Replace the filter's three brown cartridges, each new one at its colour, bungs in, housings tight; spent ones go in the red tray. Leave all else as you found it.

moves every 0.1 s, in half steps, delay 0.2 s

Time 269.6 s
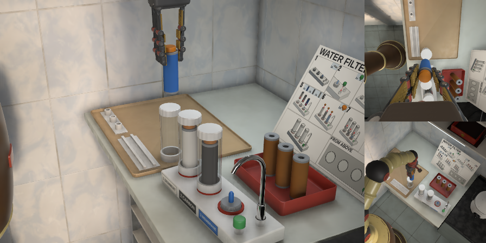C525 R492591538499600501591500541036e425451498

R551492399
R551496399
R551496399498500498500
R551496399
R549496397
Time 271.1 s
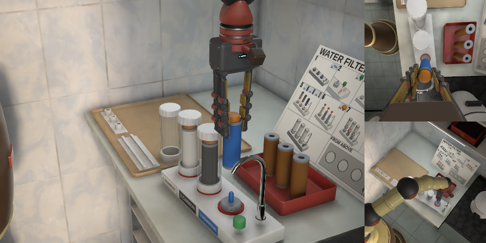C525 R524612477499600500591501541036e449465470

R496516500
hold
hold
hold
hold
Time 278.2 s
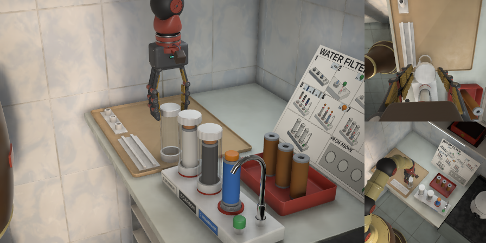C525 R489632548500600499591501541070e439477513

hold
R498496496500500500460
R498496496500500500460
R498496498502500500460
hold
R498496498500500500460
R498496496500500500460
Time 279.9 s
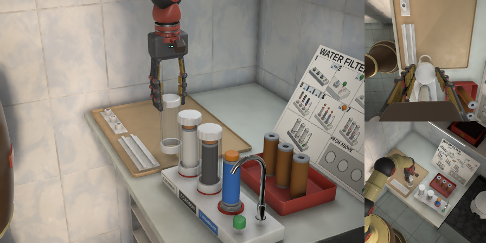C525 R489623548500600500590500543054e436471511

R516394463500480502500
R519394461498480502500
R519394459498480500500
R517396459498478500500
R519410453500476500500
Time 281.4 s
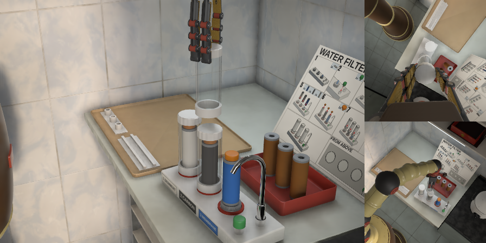C525 R514577498499600501549500587054e429446478

R535518420498480498500
R526530442498482498500
R514538467500484498500
R505532484500488500500
R498516496498494500500
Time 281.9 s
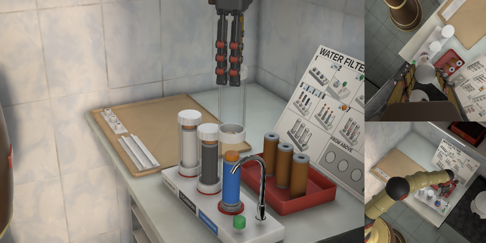C525 R524582477500600500532500595054e437451469

hold
hold
hold
R498496500
R500498500
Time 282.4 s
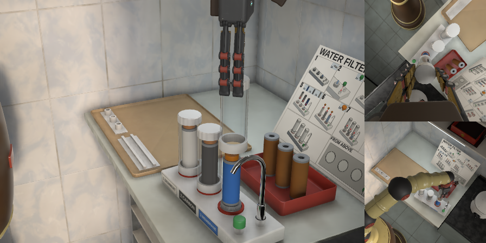C525 R524586476500600500528500596054e440453469

R498512500
R496526502
R496536502
R498540500
R496550500
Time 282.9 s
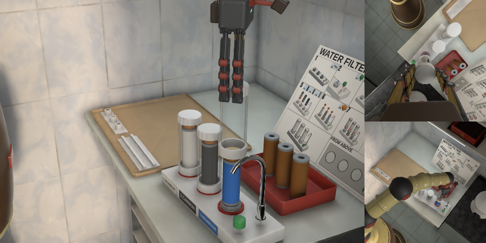C525 R524590477500600500528500596054e441455469

R496558498
R498562498
R498562500
R498562500
R496558500
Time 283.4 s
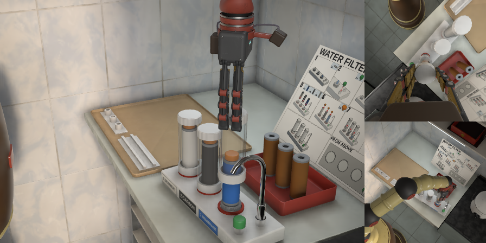C525 R524606477499600500528500596054e447463469

R496544500
R498526500
R498516498
R498510498
R496506500
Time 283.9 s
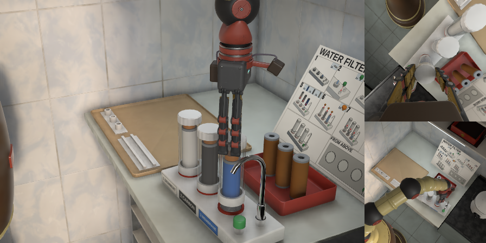C525 R524619477500600500528500596054e453471470

hold
hold
R498498500500546500500
R498498500500594500500
R500498500500612500500
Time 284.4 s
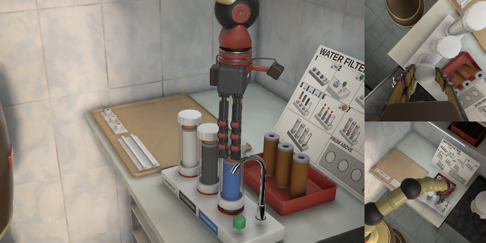C525 R524620477500600500531500595054e454472470

R500498500500612500500
R500498500500614500500
R500498500502614500500
R500498500502612500500
R500498500500612500500
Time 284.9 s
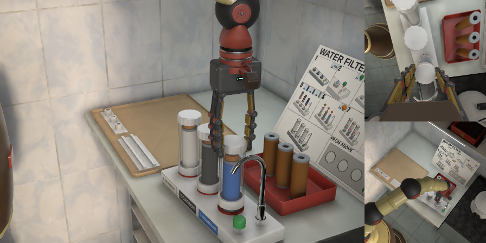C525 R524620477500600500598500520054e454473470

R500498500500614500500
R500498498500614498500
R500498498502614498500
R500498498502614498500
R500498498500612498500
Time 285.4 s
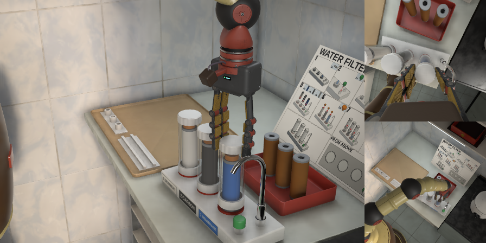C525 R524620476499600500566500425054e454473470

R500498498500612500500
R500498498500614500500
R500498498500608498500
R498498498500582498500
R498498498500554498500
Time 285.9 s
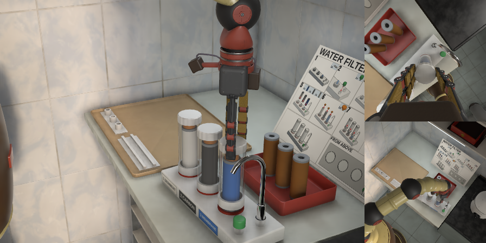C525 R524621476499600500467500406054e454473470

R500498498500540498500
R498498498500538498500
R498498498500538498500
R498498498500536498500
R498498498500536498500
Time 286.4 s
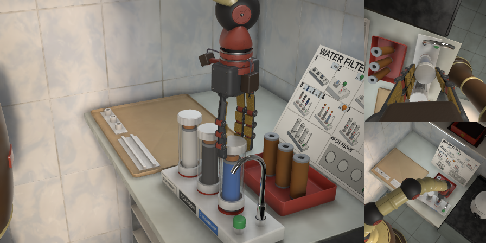C525 R524621476500600500426500432054e454473470

R498498498500538498500
R498498498500538498500
R498498498500536498500
R498498498500536498500
R498498498500538498500
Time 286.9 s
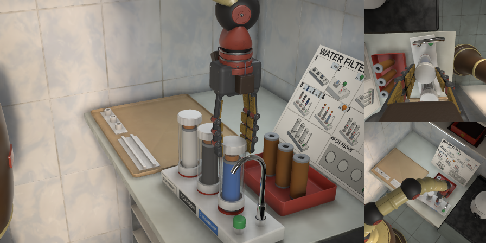C525 R524621476500600500408500462054e454473470

R498498498500538498500
R498498498500538498500
R498498498500536498500
R498498498500536498500
R498498498500538498500
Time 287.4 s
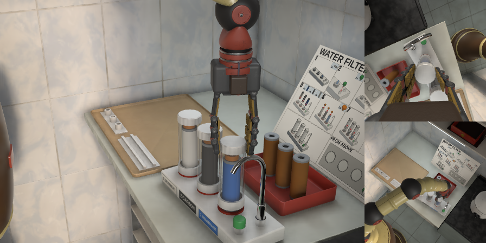C525 R524621476500600500400500496054e454473470

R498498498500538498500
R498498498500538498500
R498498498500536498500
R498498498500536498500
R498498498500538498500
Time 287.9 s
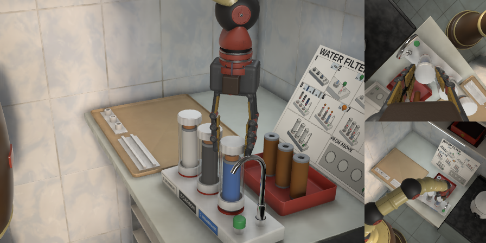C525 R524621476500600500405500531054e454473470

R498498498500538498500
R498498500500542498500
R498498500500568498500
R498498500500590498500
R498498500500564500500
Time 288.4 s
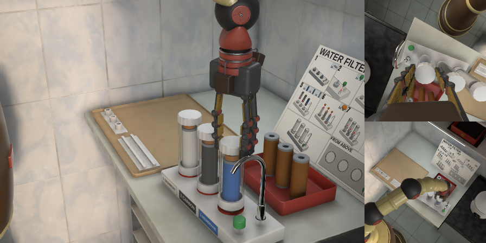C525 R524621476500600500424500565054e454473470

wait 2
R498498500500500500500
hold
R498498500500500500515
R498498500500498500512
R500498500500492500500
R500498500500476500500
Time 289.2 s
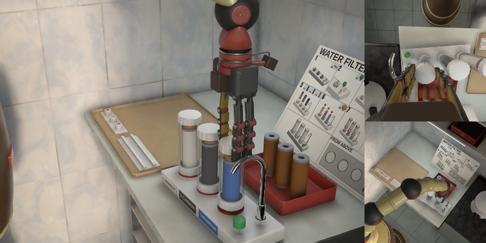C525 R524621476500600500453500588054e454473470

R498498500500456500500
R498496500500424498500
R496496498500398498500
R496496498500384500500
R496496498500382500500
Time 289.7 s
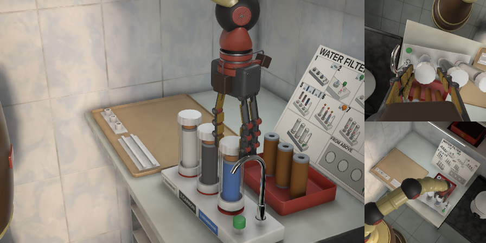C525 R524621477500600500426500567066e454473470

R498496500500382500500
R498496498500382500500
R498498498500382500500
R498498498498382500500
R498496500498382500500
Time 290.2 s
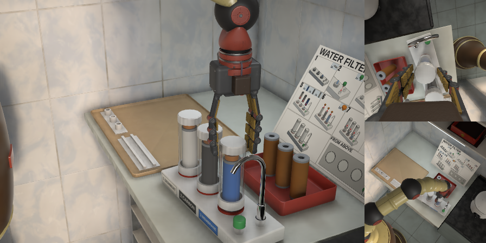C525 R524621476500600500406500465066e454473470

R498496500500382500500
R498496500500382500500
R498496498500382500500
R500496500500382500500
R500498500500382500500
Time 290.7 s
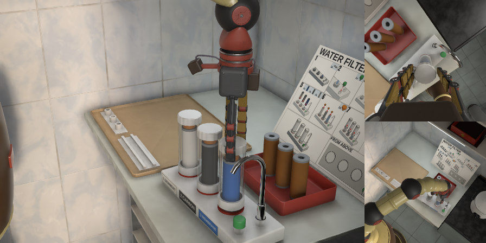C525 R524621476500600500490500401066e454473470

R498498500500382498500
R498496500500382498500
R498496500500382500500
R498496500500382500500
R498496500500384500500
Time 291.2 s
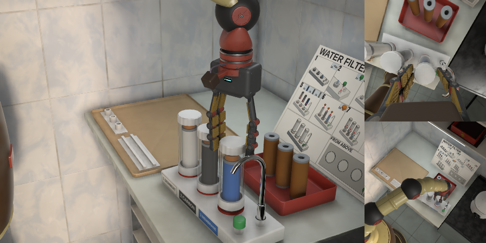C525 R525621476500600500585500447066e454473470

R498496500500384498500
R498496500500382498500
R496496500498382500500
R496496500498382500500
R498498500500390500500
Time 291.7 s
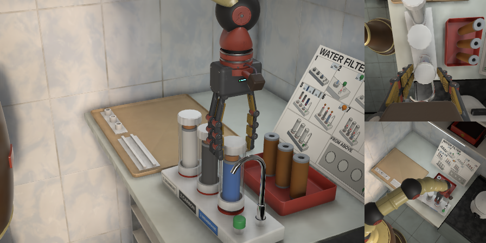C525 R525621477500600500586500551066e454473470

R498498500500430500500
hold
hold
hold
hold
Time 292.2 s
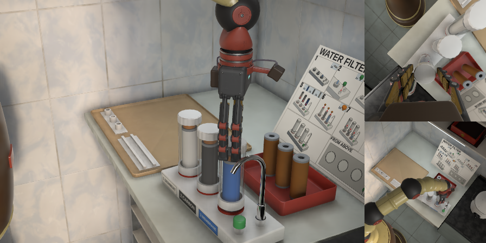C525 R524621477500600499527501596066e454473470

hold
R496496500
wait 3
R498496498500504500460
R498496498500508500460
R498496498502520500460
R498498498502538500500
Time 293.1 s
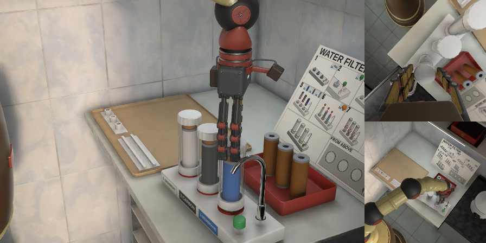C525 R524621477500600499529501596066e454473470

R498498498500570500500
R498498500500600500460
R498496500500616500460
R498496500500620500490
R498496500500618500490
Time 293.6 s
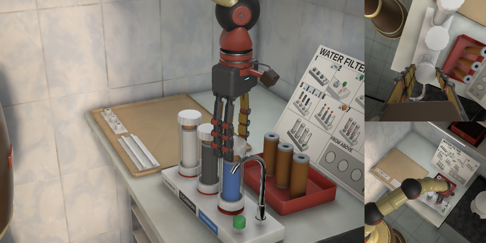C525 R524621476500600500573500569054e454473470

R498496498500618500490
R498496498500620500500
R498496498500620500500
R498496498500618500500
R498496498502618500500
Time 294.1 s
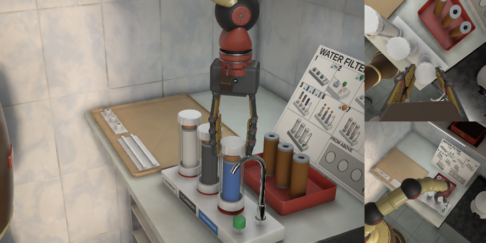C525 R524621476500600500594500465054e454473470

R498496498502618500500
R498496498502618500500
R496496498502620500500
R496496498502614500500
R496496498502586500500
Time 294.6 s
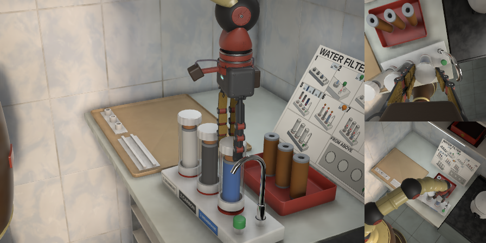C525 R524621476500600500511500401054e454473470

R496496498500556498500
R496496498500542498500
R496496498502540500500
R496496498502540500500
R496496498502538500500
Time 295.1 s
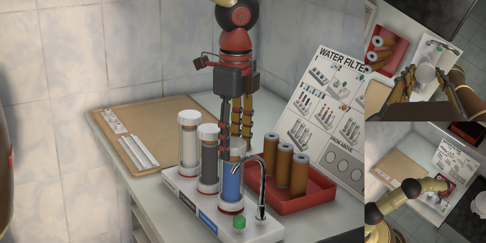C525 R524621476500600500442500419054e454473470

R496496498500538500500
R496496498500540498500
R496496498500540498500
R496496498500538498500
R496496498500538498500
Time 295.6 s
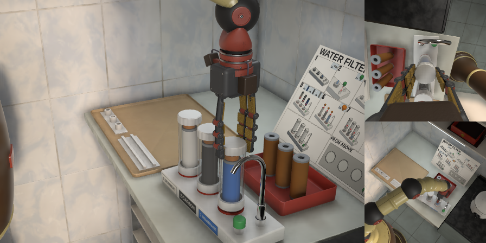C525 R524622476500600500416500446054e454473470

R496496498500540498500
R496496498500540498500
R496496498500538498500
R496496498500538498500
R496496498500540498500
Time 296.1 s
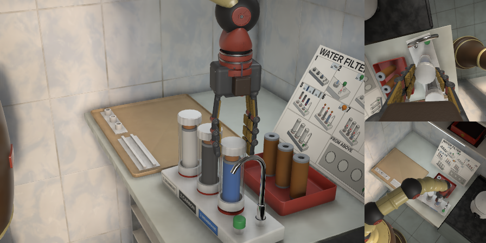C525 R524622476500600500402500480054e454473470

R496496498500540498500
R496496500500538498500
R496496500500538498500
R496496500500540498500
R496496500500540498500
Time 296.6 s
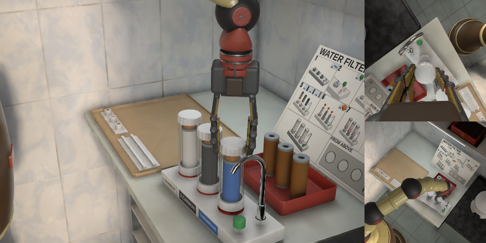C525 R524622476500600500401500516054e454473470

R496496500500538498500
R496496500500538498500
R496496500500540498500
R496496500500540498500
R496496500500538498500
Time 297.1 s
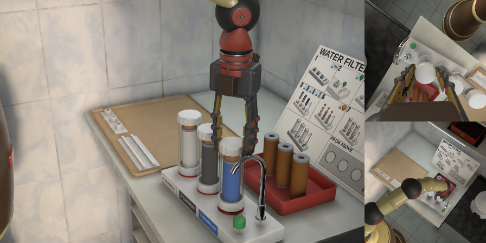C525 R524622476500600500414500551054e454473470

R496496500500538498500
R496496500500540500500
R496496500500540500500
R496496500500536500500
R496496500500522500500
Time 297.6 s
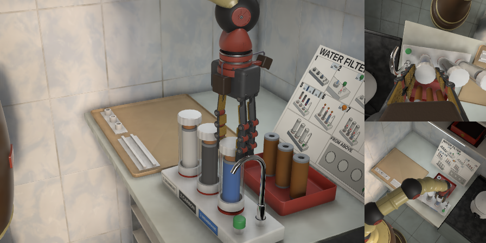C525 R524622476500600500439500579054e454473470

hold
hold
R496496500500496500515
R496496500500490500512
R496496500500476500500
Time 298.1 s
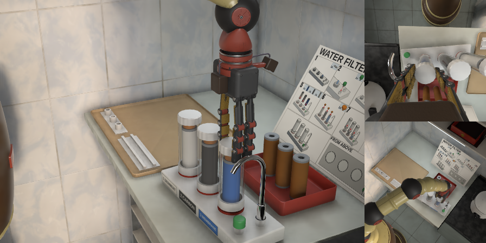C525 R524622476500600500453500588054e454473470

R496496500500456500500
R498496500500424498500
R498496500500396498500
R498498498500384500500
R498498498500382500500
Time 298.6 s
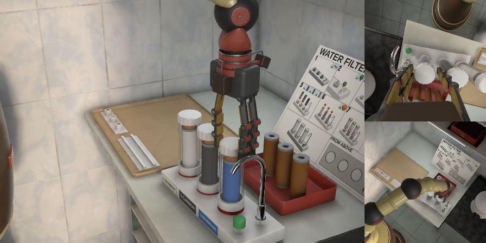C525 R524622476500600500426500567066e454473470

R498498498500382500500
R498496498498382500500
R498496498498382500500
R498496500500382500500
R498496500500382500500
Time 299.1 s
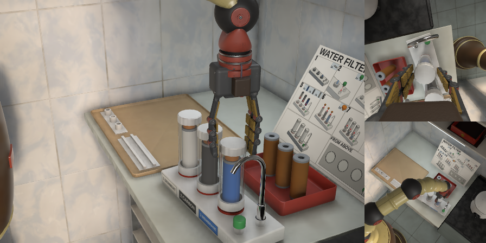C525 R524622476500600500406500465066e454473470

R498496500500382500500
R498496500500382500500
R498498498500382500500
R498498498500382500500
R498496500500382500500
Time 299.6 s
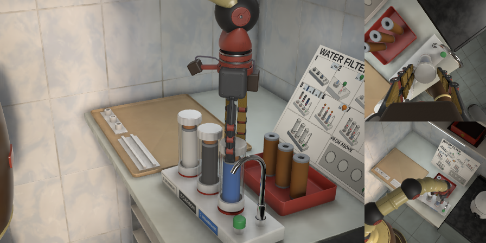C525 R524622476500600500490500401066e454473470

R498496500500382498500
R498496500500382498500
R498496500500384500500
R500496500498382500500
R498498500500382500500
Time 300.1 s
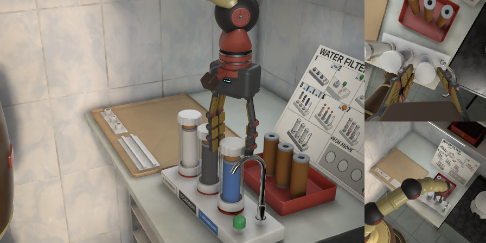C525 R524622476500600500585500447066e454473470

R498498500500382500500
R498496500500382498500
R498496500500382498500
R496496500500382500500
R496496500500390500500
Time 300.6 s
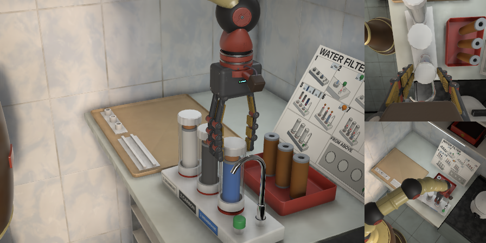C525 R524622476500600500586500552066e454473470

R498496500500432500500
R498496500500476500500
hold
hold
R498496500500506500460
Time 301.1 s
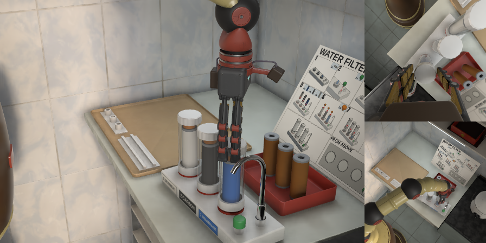C525 R524622476500600500527500596066e454473470

R498498500500510500460
R498498500500520500460
R498496498500538498500
R498496498500570498500
R496496500500600500460
